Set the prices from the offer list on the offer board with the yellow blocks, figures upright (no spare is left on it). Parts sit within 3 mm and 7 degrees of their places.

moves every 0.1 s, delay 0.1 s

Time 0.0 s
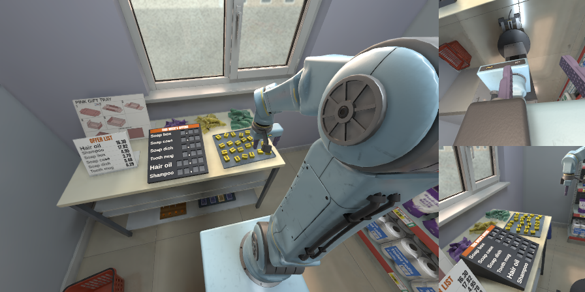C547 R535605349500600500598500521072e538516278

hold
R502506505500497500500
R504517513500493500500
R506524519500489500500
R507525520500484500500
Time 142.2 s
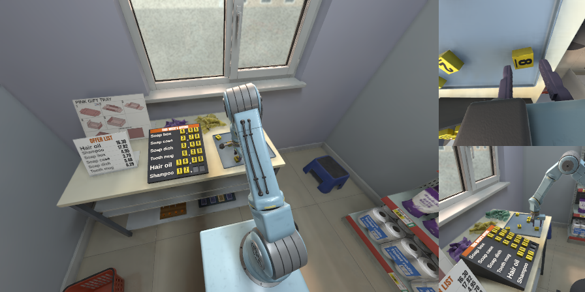C547 R523672396499600500542500409041e516555348

hold
R500507500499500500500
R500513500
R499513500
R500508500500500500460
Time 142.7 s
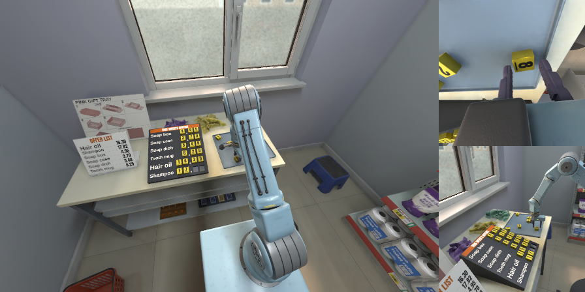C547 R523675396499600499542499409041e515558350

R500505500
hold
hold
R500487500501496500500
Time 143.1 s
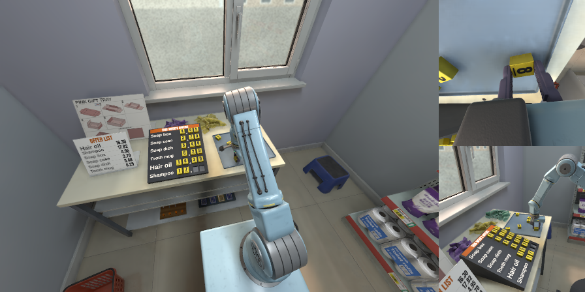C547 R523677396499600499542499409033e515559351

R499475500501491500500
R495477497501486500500
R491487495501483500500
R488493494502481500500
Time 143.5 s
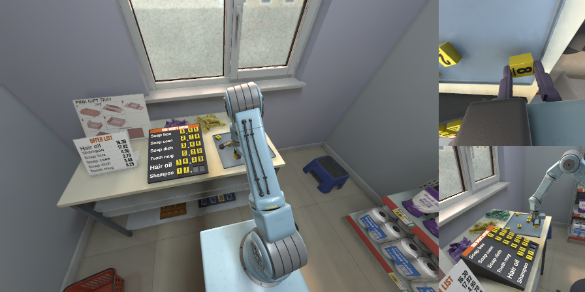C547 R522669395499600500556501417032e516552346

R487495493502481500500
R486496493502481500500
R486497492502481500500
R486498492502481499500
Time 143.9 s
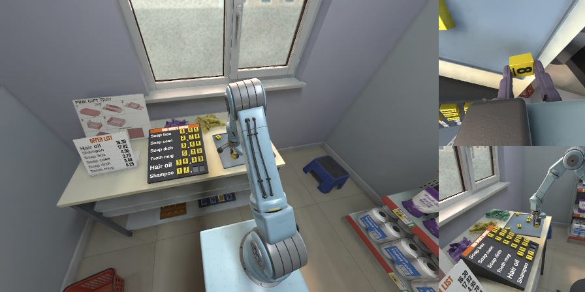C547 R516667392498600503577503436032e517549343

R486498492502481499500
R485499492501481499500
R486498492502481499500
R485498492502481500500
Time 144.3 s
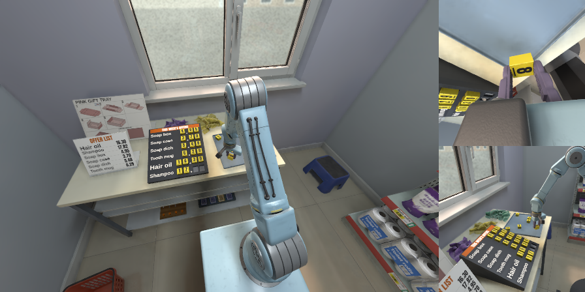C547 R510666389498600505592504461032e516547341

R485498492502481499500
R486499492502481499500
R485499492502481499500
R486499493502481499500
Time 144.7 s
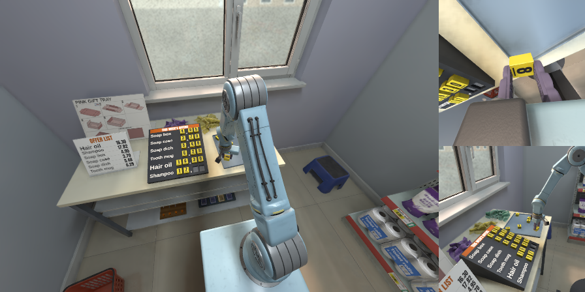C547 R504665385497600508599503489032e515545339

R485499492502480498500
R486499492502481498500
R486499492502481498500
R486499492502481498500
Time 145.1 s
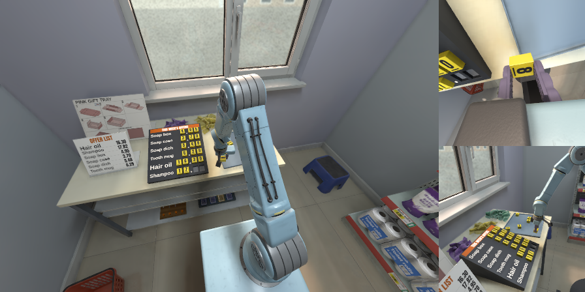C547 R498665382497599511598501518032e513544337

R485499492502481498500
R486499492502481498500
R486499492503481498500
R485499492503481498500
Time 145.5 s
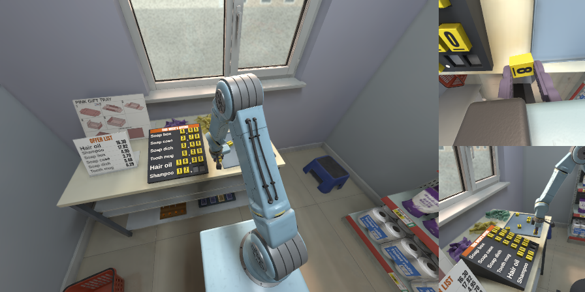C547 R492665378497599513589497546032e510543334

R485499492502482498500
R486499492502481497500
R486499492502481497500
R485500492502481497500
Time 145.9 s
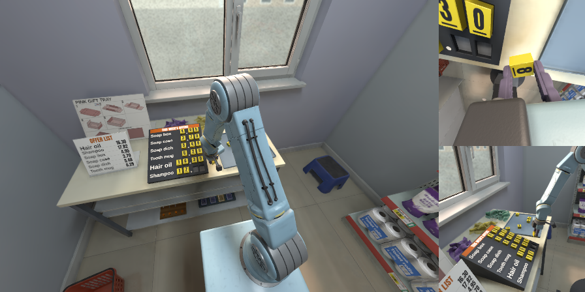C547 R485664375496599516572492569032e506543332

R486500492503482497500
R486500492503481497500
R486499492502481497500
R486500493502481497500
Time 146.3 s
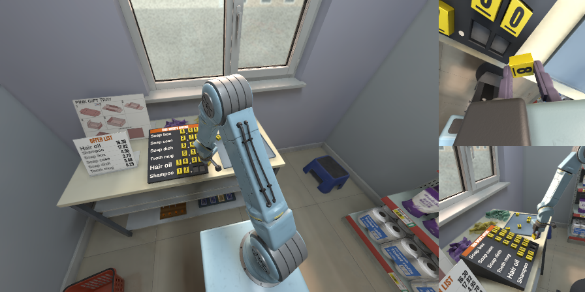C547 R479664371496598519549486586032e502542329

R485500492503482497500
R485500492503481496500
R485500492503481496500
R486502493502482496500
